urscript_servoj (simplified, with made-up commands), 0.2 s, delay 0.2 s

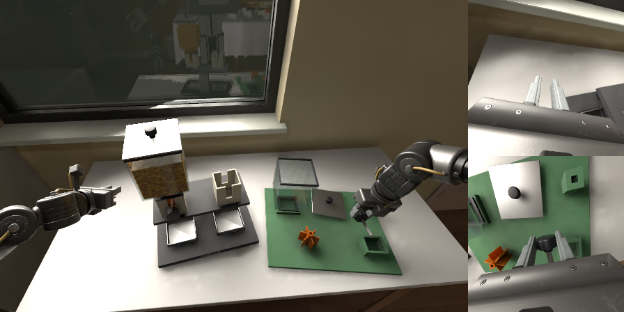R joints 85 42 -116 80 -53 0 -54, 578 -367 104, 11 7 -99, 6 -100 -7, 37. L joints 5 57 -17 112 -26 -41 -105, 553 440 171, 79 0 -62, 0 -100 0, 20. Torso joints 786. Base. Camera 132 8 757, 72 7 -69, 9 -100 0
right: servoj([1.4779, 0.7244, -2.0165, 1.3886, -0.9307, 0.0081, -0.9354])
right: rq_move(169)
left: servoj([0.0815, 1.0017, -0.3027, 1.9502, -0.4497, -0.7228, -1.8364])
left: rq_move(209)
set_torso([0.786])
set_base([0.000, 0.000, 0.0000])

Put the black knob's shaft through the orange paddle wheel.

right: servoj([1.4374, 0.9178, -1.9704, 1.7231, -0.6453, -0.2718, -1.0094])
right: rq_move(255)
left: servoj([0.0822, 1.0014, -0.3028, 1.9502, -0.4501, -0.7238, -1.8364])
left: rq_move(208)
set_base([0.000, 0.000, 0.0001])
